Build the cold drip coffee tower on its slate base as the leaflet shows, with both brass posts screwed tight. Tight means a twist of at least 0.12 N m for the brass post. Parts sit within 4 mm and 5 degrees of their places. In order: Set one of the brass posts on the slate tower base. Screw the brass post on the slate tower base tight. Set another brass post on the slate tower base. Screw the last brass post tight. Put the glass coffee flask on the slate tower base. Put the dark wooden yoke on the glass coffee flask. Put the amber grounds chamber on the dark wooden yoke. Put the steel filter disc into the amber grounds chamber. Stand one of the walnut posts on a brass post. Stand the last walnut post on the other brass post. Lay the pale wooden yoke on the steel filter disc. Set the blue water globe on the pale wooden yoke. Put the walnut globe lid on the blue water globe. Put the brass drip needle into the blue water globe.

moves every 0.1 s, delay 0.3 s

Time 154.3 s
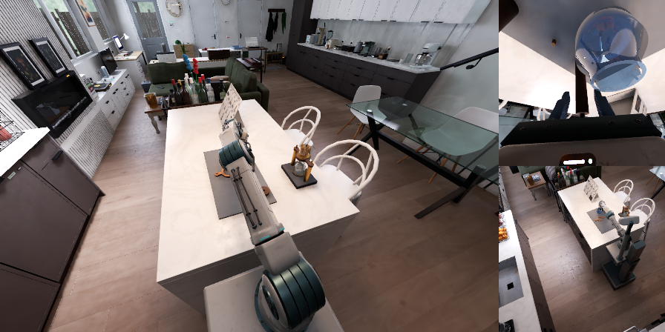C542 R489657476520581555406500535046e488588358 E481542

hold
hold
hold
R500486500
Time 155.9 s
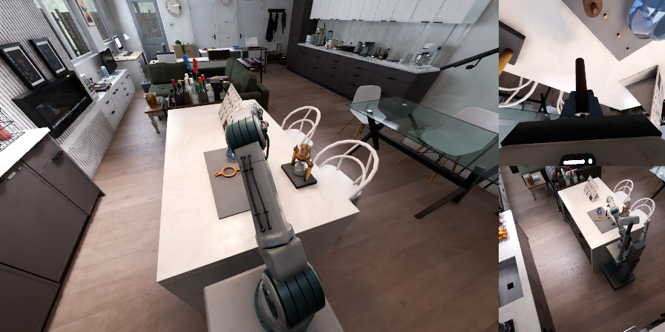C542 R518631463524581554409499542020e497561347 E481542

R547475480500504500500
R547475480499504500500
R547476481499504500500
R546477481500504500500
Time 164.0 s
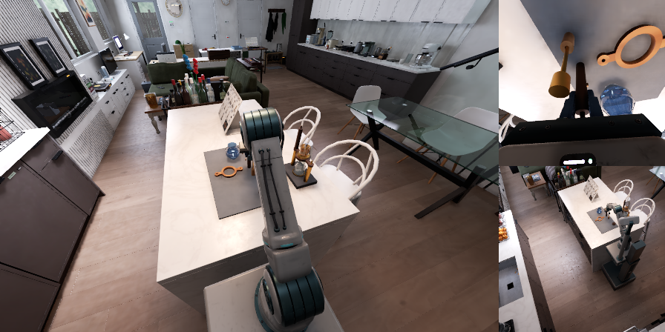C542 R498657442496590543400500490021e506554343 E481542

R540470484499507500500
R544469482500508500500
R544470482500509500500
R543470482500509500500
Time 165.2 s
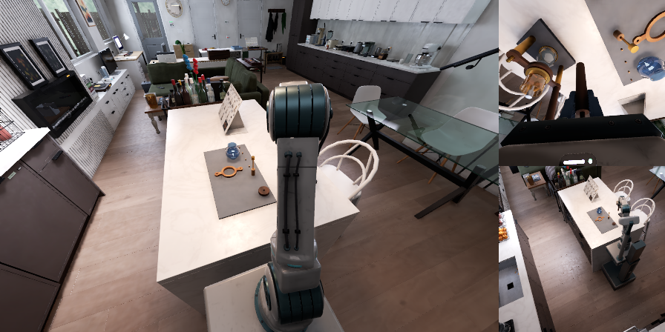C542 R539618426507590542402500518021e520533319 E481542

R547482480500509500500
R545496481500508499500
R541510483500507499500
R529519489499505500500
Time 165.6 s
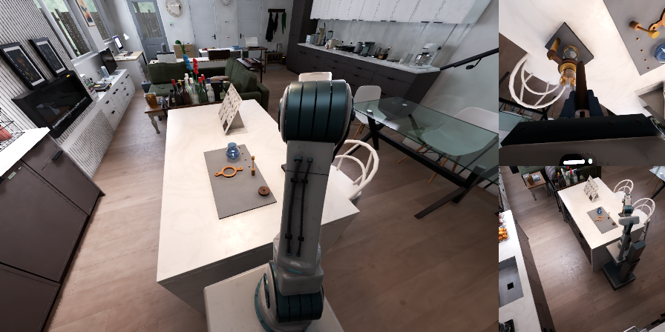C542 R557606418513590541405500531021e524530312 E481542

R516519495
R505514498
R501508499
hold
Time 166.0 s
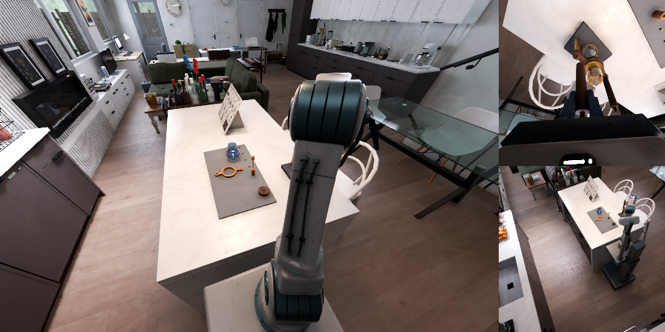C542 R576607410518590539409500542021e528529311 E481542

R500501500
hold
hold
R500500500
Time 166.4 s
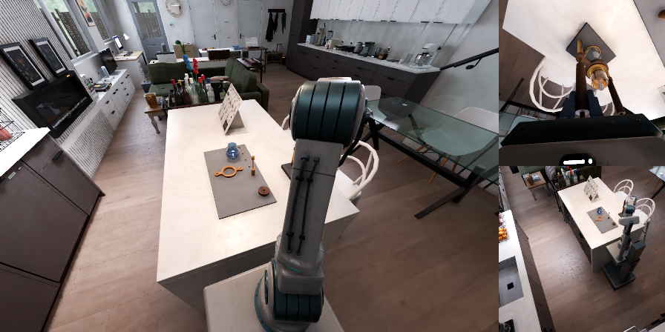C542 R578611410518591538409500542021e528530313 E481542

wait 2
R499506499502500499500
R498511499503500499500
R498511499
R500509499
R500511500
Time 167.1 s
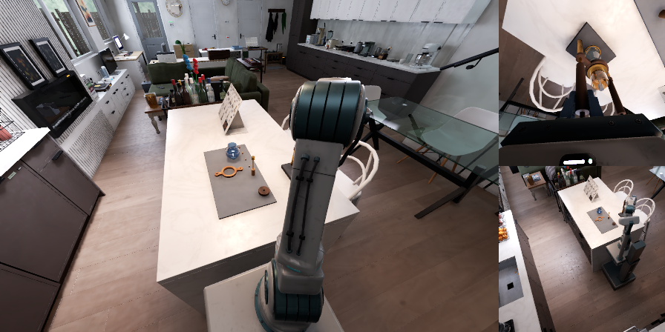C542 R578612410518590539409500542021e528530312 E481542

R500514500
R500513500
R500509500
R500504500
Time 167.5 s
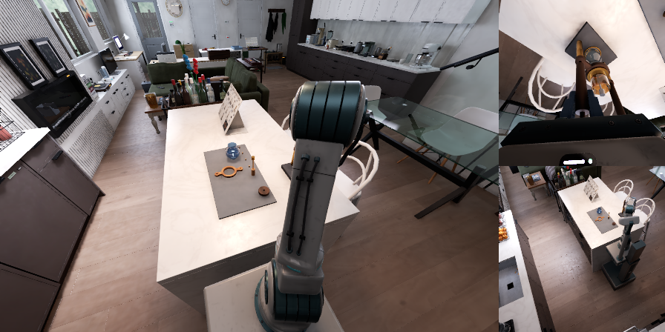C542 R577617409519589541409500542021e528530313 E481542

hold
hold
R500502501500500500517
hold
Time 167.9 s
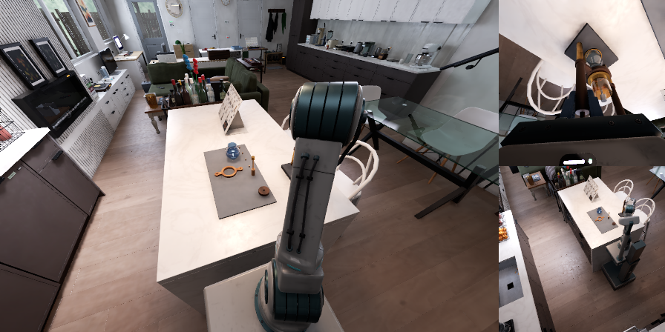C542 R577621409519589541409500542021e529531315 E481542

hold
hold
hold
hold
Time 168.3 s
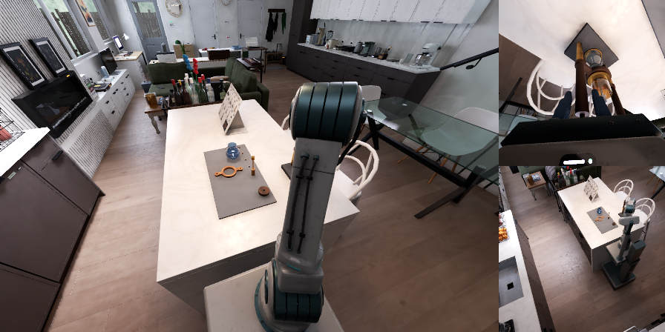C542 R577621410519589541409500542038e529531315 E481542

hold
R498484496
R495469492500500500503
R488460492500501500500
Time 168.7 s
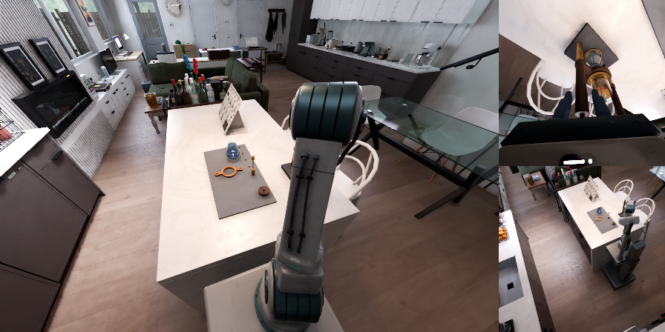C542 R577621410519589541409500542038e529531315 E481542

R478464495500502500509
R463480502500503500500
R451497507499504500507
R447512510499504500500
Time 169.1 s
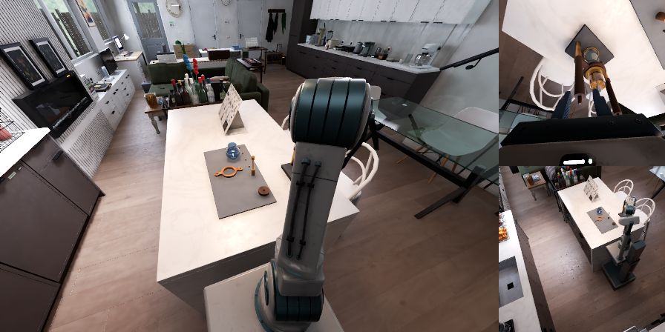C542 R575611408519589541409500542041e527528309 E481542

R448520511500505500507
R449525510500505500500e476505512
R449526509500505500507
R450528510500505501500
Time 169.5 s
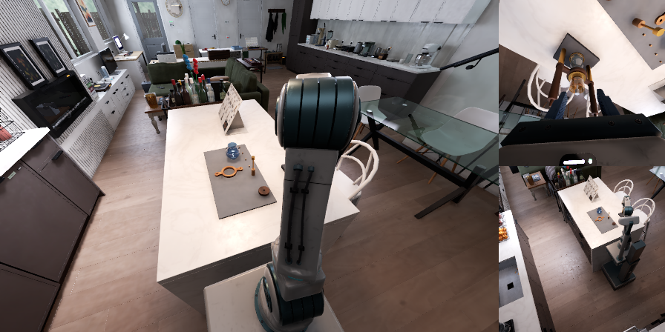C542 R554609410521590539412500548064e521527306 E481542

R451529510500505501506
R452529510500505500500
R451529509500505500506
R451528509500505500500
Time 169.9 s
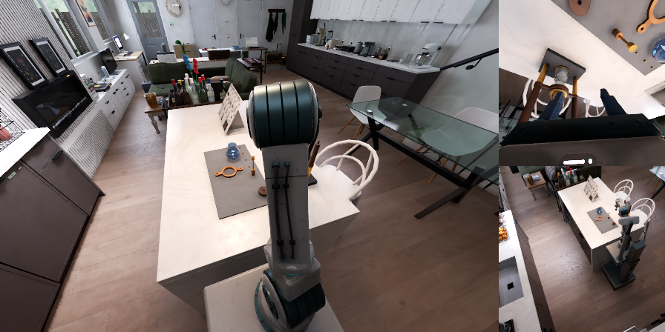C542 R536619413524590538415500553071e511530311 E481542

R451528510500505501507
R450529510500504501500
R450529509500504500506
R451528509500505500500
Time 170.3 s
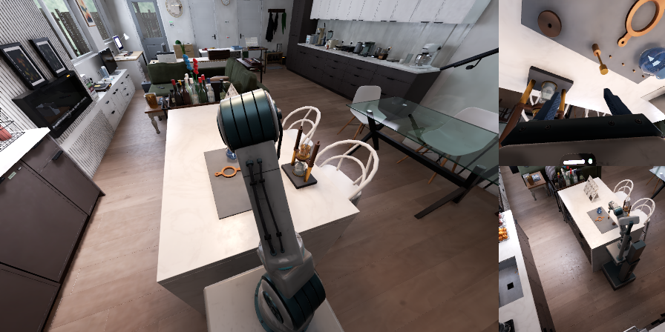C542 R516631417527590535420500560083e498536318 E481542

R451528509500505500506
R451529509500504501500
R451529509500504501507
R453529509500505500500
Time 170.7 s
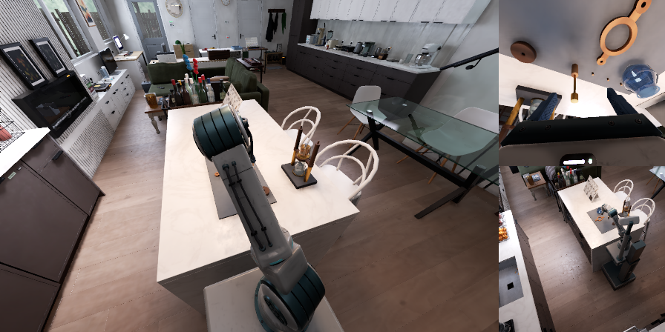C542 R493644422529590533425500566102e484546325 E481542

R456530509500505500500
R468528508
R482522506501501501500
R494514503
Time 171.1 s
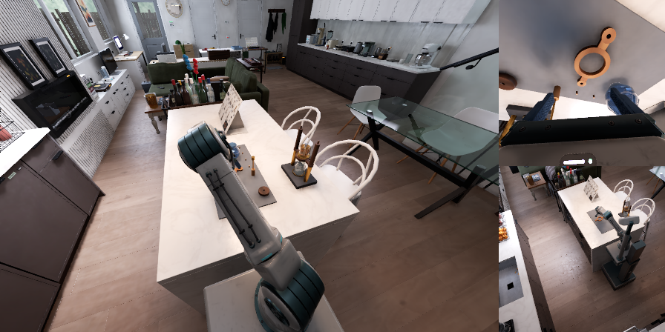C542 R473657426531590530430501571109e472559331 E481542

R498508501
R500504501500500500500
hold
hold
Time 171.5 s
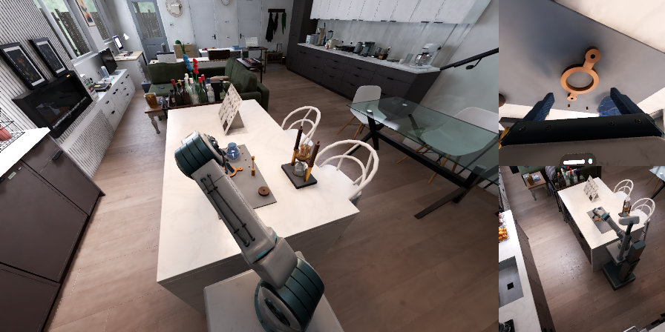C542 R466665428532590530431500573109e466569334 E481542

hold
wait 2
R504508501
R507516501
R507520502
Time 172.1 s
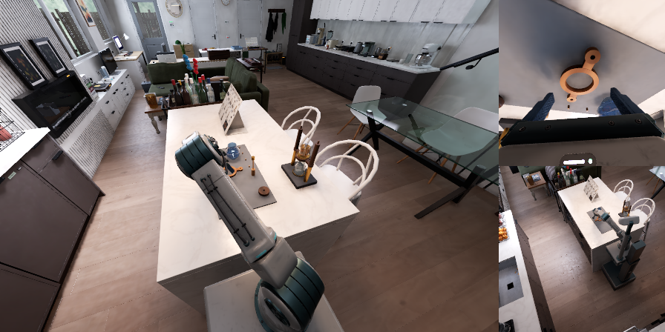C542 R466666428532590530431500573109e466570335 E481542

R504517502
R503516503
R502515503
R502510502
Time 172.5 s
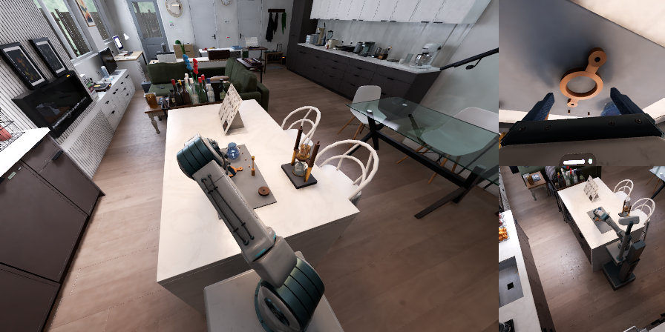C542 R468671428532590530432500573109e466572336 E481542

R501504500
hold
R500500500500500500460
R500500500500500500460
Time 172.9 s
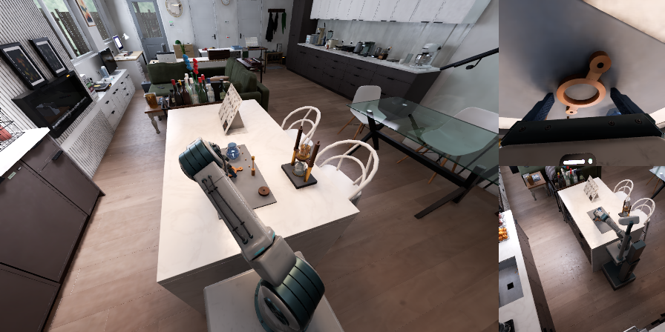C542 R469677429532590530432500573109e466576339 E481542

R500500500500500500460
R500499500500500500490
R500499500500500500490
R500500500500500500490
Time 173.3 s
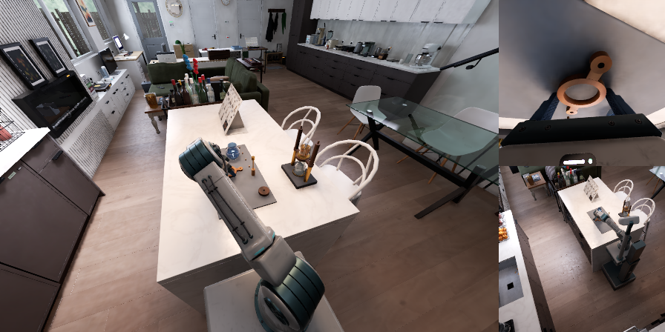C542 R469677429532590530432500573090e466576339 E481542

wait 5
R500486499500499500500
R498471497500498500500
R493458493500493500500
R489453489500487500500
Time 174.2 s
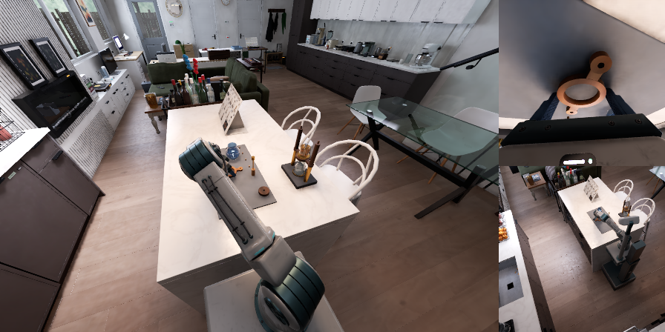C542 R469677429532590530431500573090e466576339 E481542

R497450488500484500500
R510450489500483500500
R522459494499483500500
R529468498499482499500
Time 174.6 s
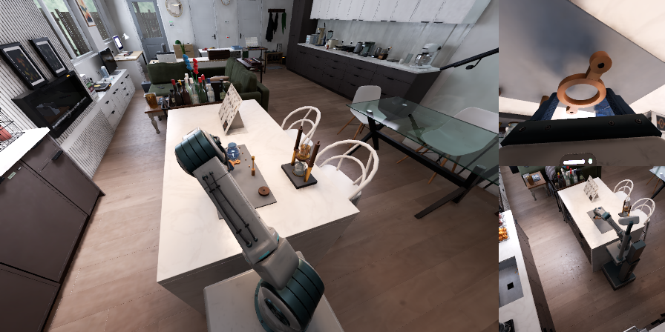C542 R466659426527590534422500563090e468565333 E481542

R536474500499482499500
R542475500500481500500
R548475501500481500500
R550476502500482500500
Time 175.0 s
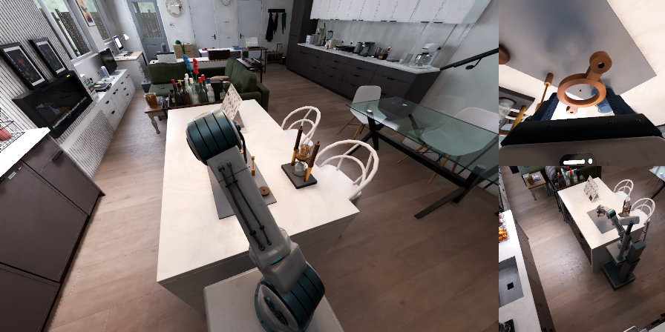C542 R475643424518590539409500541090e480549326 E481542

R551477502499483500500
R551477501499483500500
R551477501500482500500
R551477501500482500500
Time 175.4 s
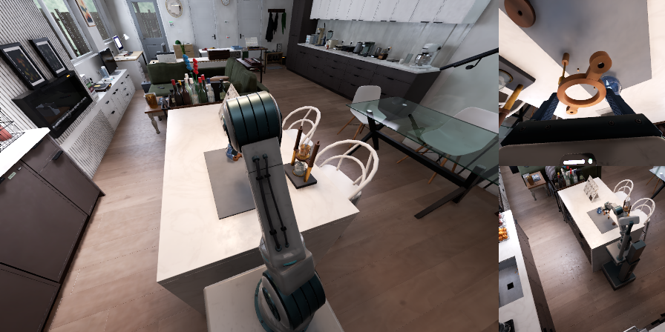C542 R494633424507590543401500515090e500538322 E481542

R551477501500482499500
R551476502500482499500
R550477501500482500500
R550477501500482500500
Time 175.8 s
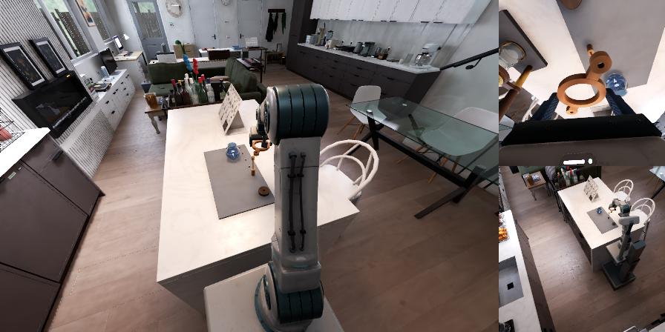C542 R516623425496590543400500490090e518533319 E481542

R551477501499482500500
R551477501499483500500
R551477501500483500500
R549477500500482499500
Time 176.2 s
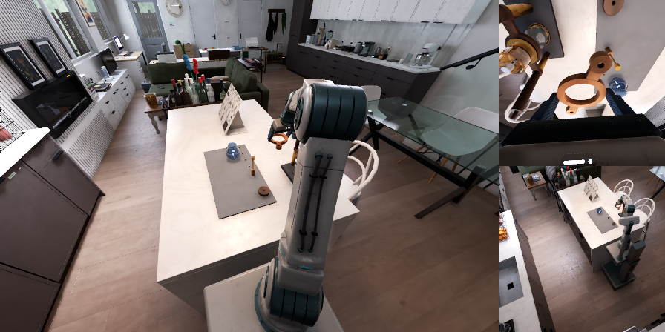C542 R537613425485590541406500465090e532533318 E481542

R546480500500482499500
R541485501500484500500
R532494501500489500500
R522502500500494500500
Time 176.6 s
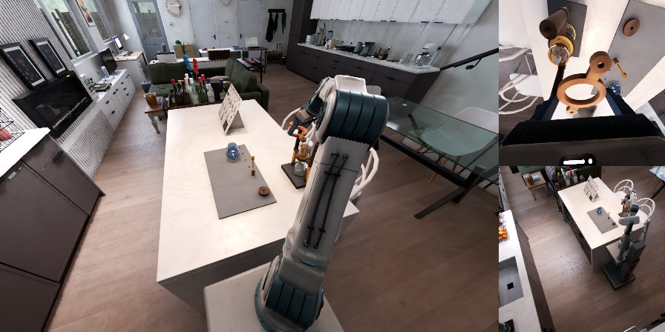C542 R555604426476590536416500445090e544537321 E481542

R510506500
R503505500
R500503500
hold
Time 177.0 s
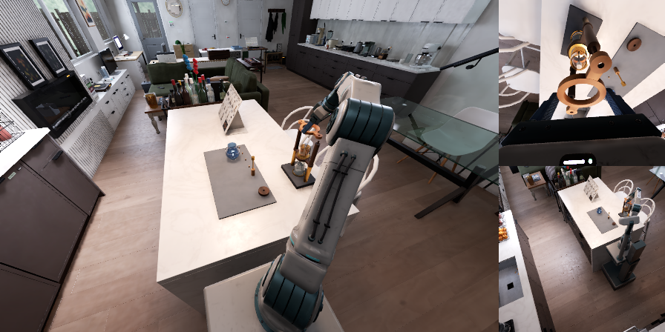C542 R570602426470590532427500431090e553542325 E481542

R500501500
hold
hold
hold
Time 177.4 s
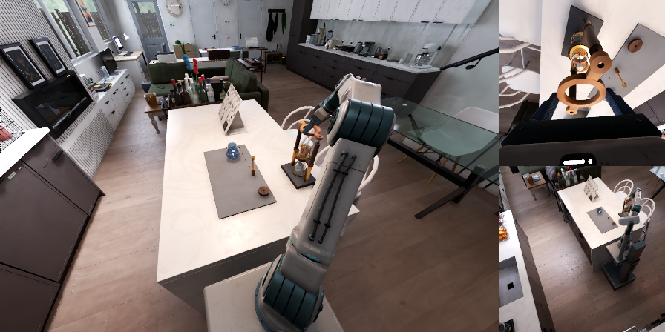C542 R570603426470590532427500432090e553543326 E481542

hold
R500503500500499501500
R501507499500499502500
R501509499500499502500
R501508500
R500507500
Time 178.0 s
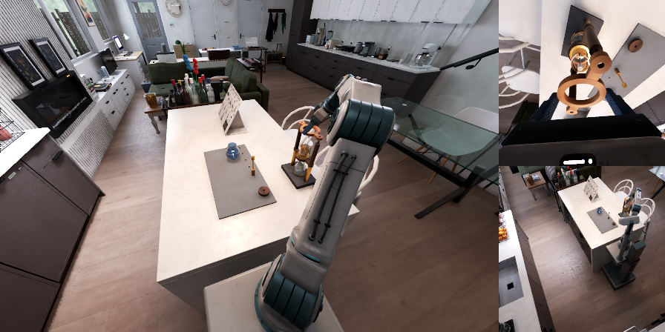C542 R570603426470590532427500431090e554543326 E481542

R500507500
R500507500
R500507500
R500505500
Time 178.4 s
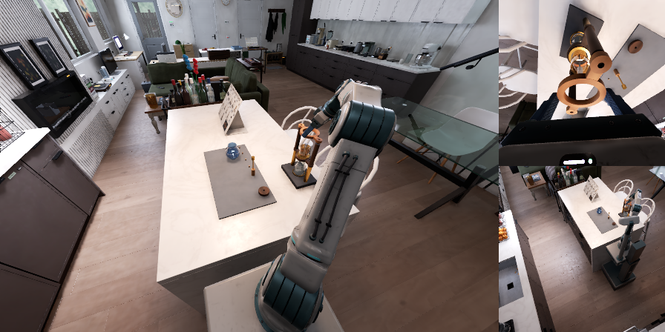C542 R570607426468589531428498431090e555544326 E481542

hold
hold
R500503500500500500517
hold
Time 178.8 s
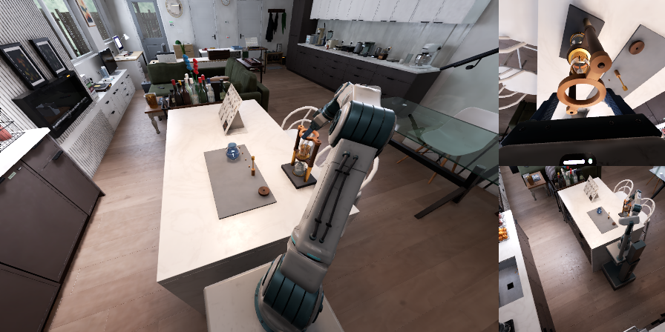C542 R570609426468589532428499431090e555544326 E481542

hold
hold
hold
hold
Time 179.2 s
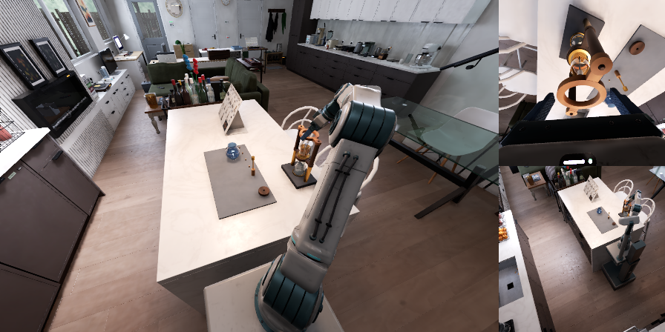C542 R570610425468589532428499431107e555544326 E481542

R500484498
R497471498500501500500
R482470502500502500500
R464481510500504500500
R452492516500505500500
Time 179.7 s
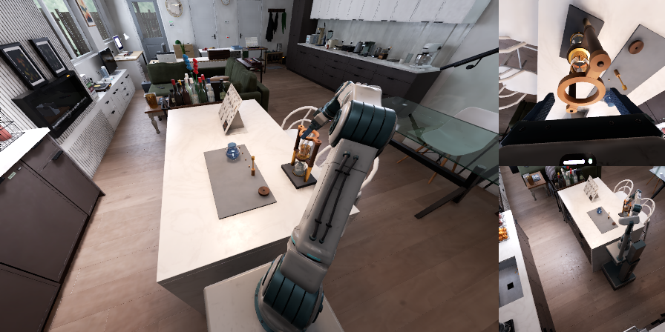C542 R570606425468589532428499431107e555544326 E481542

R449499517500505500500
R449505517500505500500
R450510518501505500500
R450515518501505500500
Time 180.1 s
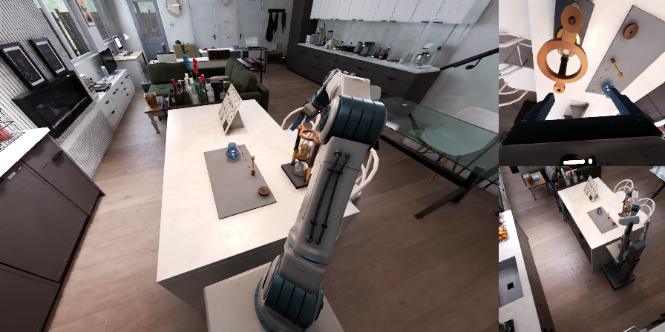C542 R555599430470589533424499435107e548541325 E481542

R452519517501506500500
R453522517500506500500
R454525516500506500500
R454527516501506500500
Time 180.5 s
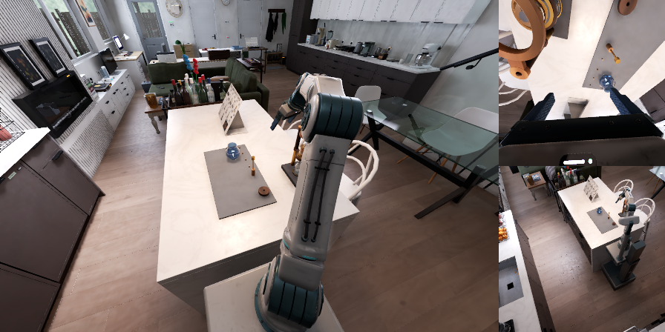C542 R534604437473589536419499441107e539540328 E481542

R456527516501506500500
R456527515501505500500
R455528516500505500500
R456529515500505500500
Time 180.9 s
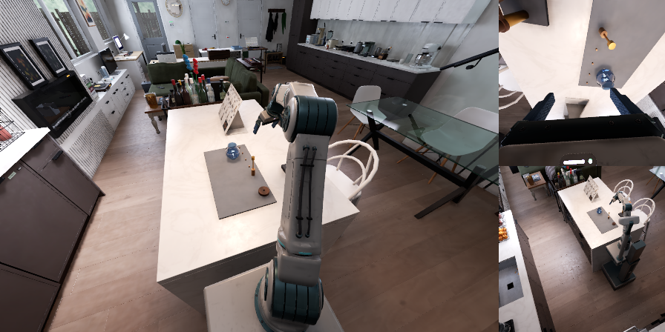C542 R515615444476589538414499448107e531543334 E481542

R456528515501505500500
R456528516501505500500
R455528516501506500500
R458530515501506500500
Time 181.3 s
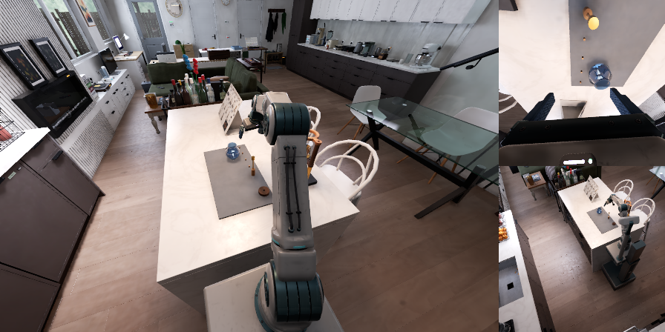C542 R499625449479589539411499454107e521549341 E481542

R462529514501505500500
R473524511500503500500
R483519508
R493512504
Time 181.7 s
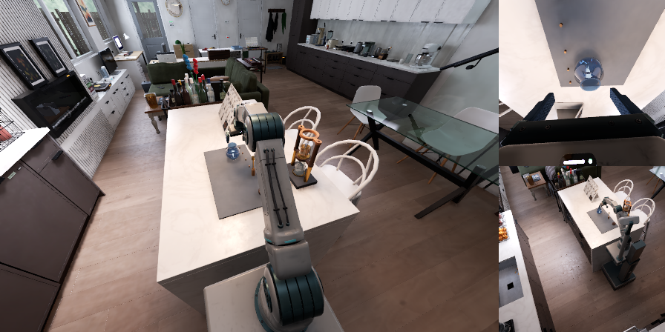C542 R481637456482589542408500462107e508559348 E481542

R498507501
R500503501
hold
hold
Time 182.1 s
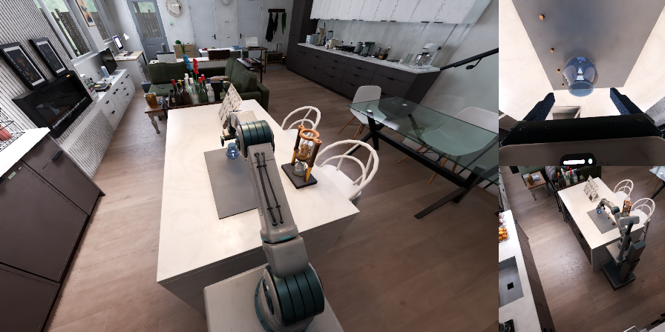C542 R473646459484589542407500464107e502567353 E481542

hold
R500510502
R499521504
R498528506
